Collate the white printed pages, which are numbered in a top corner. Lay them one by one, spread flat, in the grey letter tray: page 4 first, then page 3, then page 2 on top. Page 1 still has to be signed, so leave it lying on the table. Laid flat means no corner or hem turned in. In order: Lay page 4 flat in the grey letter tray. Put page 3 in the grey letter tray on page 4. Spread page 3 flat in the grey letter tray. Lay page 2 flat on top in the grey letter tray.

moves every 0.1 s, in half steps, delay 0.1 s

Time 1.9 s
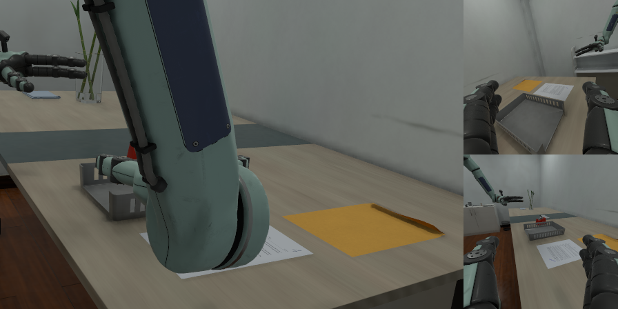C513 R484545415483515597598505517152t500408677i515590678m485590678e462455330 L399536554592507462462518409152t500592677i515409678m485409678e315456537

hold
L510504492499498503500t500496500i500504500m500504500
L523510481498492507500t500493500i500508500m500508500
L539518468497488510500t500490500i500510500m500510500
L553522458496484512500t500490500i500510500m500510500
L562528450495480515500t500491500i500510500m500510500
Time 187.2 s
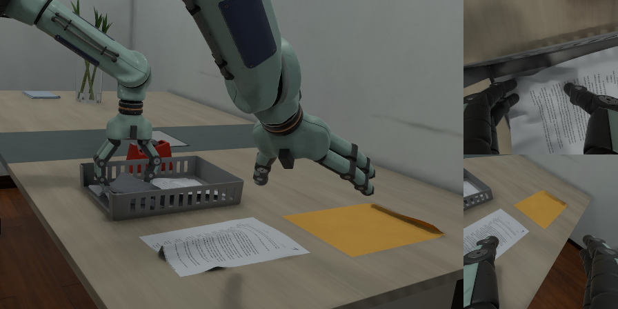C513 R538556456542564564590482460152t500407677i515590678m485590678e472466344 L442600565499600499591502541088t500556677i515446678m485446678e368490540

L498506501
L498506501
Lt500501500
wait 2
L498494501
L498482501
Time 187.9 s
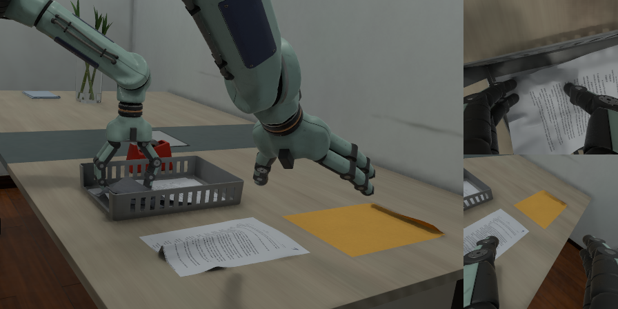C513 R538556456542564564590482460152t500407677i515590678m485590678e472466344 L442601565499600499591501541088t500555676i515445678m485445678e368490540

L500464500
L499454498
L500446500
L500442500
L500430500500500500500e485464495
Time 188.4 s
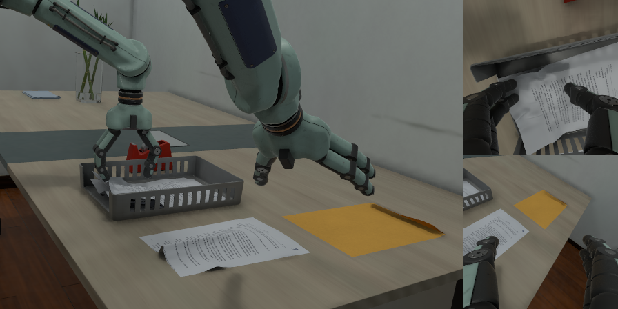C513 R538556456542564564590482460152t500407677i515590678m485590678e472466344 L442590566499600499591501541088t500556676i515445678m485445678e366482539

L495420498502504499500t500502500i500498500m500498500
L483428496510514498500t500505500i500495500m500495500
L471446492516524498500t500508500i500492500m500492500
L463464488521528498500t500510500i500490500m500490500
L462472489521528498500t500511500i500489500m500489500
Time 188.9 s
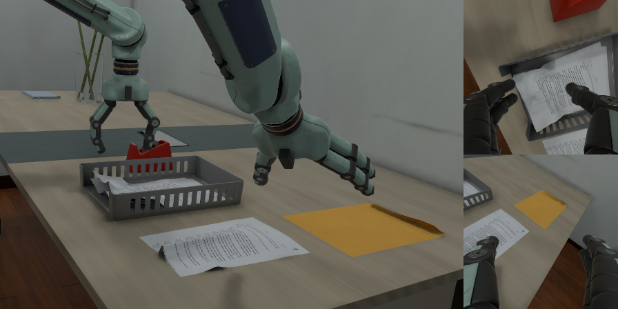C513 R538556456542564564590482460152t500407677i515590678m485590678e472466344 L438573564501600508596496529101t500562677i515439678m485439678e357466537

L463476488521530498500t500511500i500488500m500488500
L463476488521530498500t500512500i500488500m500489500
L461478487521528498500t500511500i500489500m500489500
L461478487521528498500t500509501i500489500m500489500
L463476488522530496500t500508501i500489500m500489500
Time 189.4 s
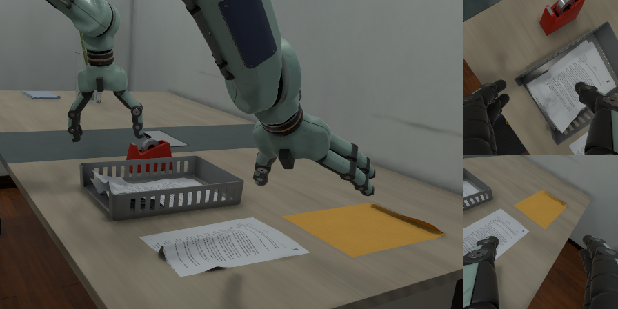C513 R538556456542564564590482460152t500407677i515590678m485590678e472466344 L429567562508596525600491504133t500579677i515423678m485423679e348455533

L462476489522530496500t500510500i500490500m500490500e452458482
L461478487521528498500e454462481
L462478489521528498500m500498500
L463478488521530498500
L462476489520530497500
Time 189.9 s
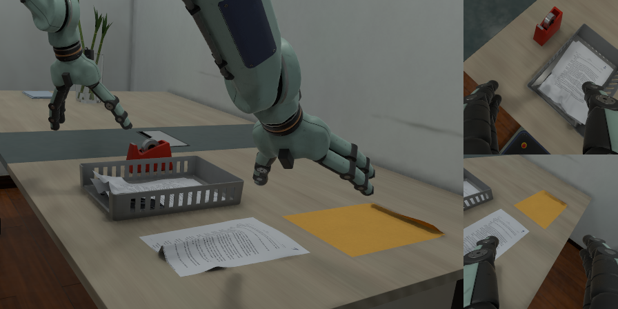C513 R538556456542564564590482460152t500407677i515590678m485590678e472466344 L418560559521588542595491471152t500592677i515409678m485409678e333441526

L462476489522530496500
L462478489523528498500
L464480490519526499500
L469482493516524498500
L474486495514520497500
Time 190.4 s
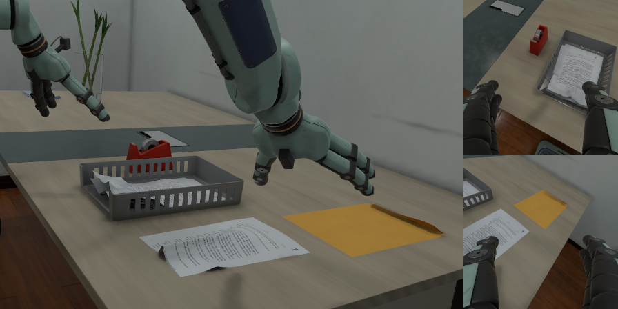C513 R538556456542564564590482460152t500407677i515590678m485590678e472466344 L409554557534579550585496448152t500592677i515409678m485410678e324434520

L481490495510514498500
L490494497506508500500
L497498499
hold
hold
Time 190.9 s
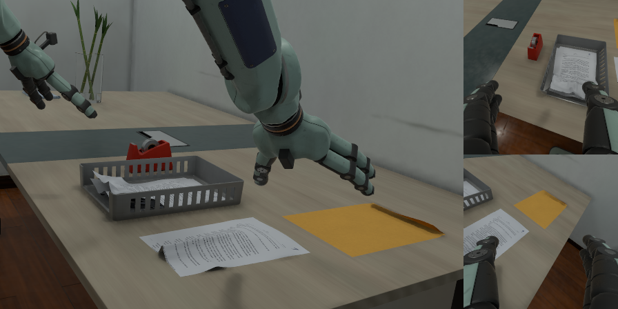C513 R538556456542564564590482460152t500407677i515590678m485590678e472466344 L405552556541575552579500438152t500592677i515409678m485410678e319432517

hold
hold
hold
hold
hold
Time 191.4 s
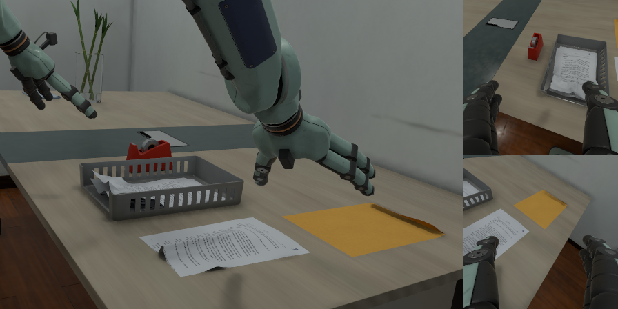C513 R538556456542564564590482460152t500407677i515590678m485590678e472466344 L405552556541575552579500438152t500592677i515409678m485410678e319432517

hold
hold
hold
hold
hold
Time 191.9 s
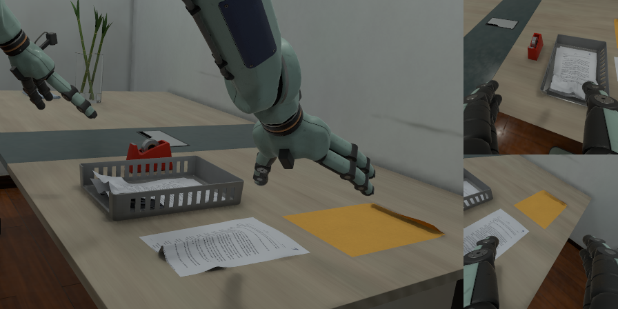C513 R538556456542564564590482460152t500407677i515590678m485590678e472466344 L405552556541575552579500438152t500592677i515409678m485410678e319432517

done
